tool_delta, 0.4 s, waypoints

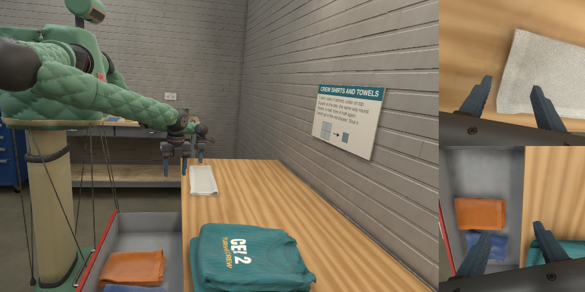R -150 364 972, 0 100 0, 92 0 38, 60. L -92 536 1693, 2 99 -14, 14 -14 -98, 55. Base. Camera 1387, 2 24 97, 100 -7 0

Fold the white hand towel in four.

R500500500 L499495533500500500500 B500500500
